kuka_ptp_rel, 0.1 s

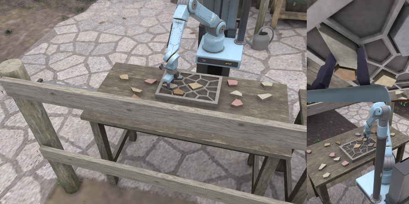R joints 31 44 16 99 -26 45 -95, 562 -185 60, 1 2 -100, -97 26 -1, 42. Torso joints 520. Base. Camera 1862 172 1184, -68 -26 -69, -30 95 -6

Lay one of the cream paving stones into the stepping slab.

GRIP(32.5)
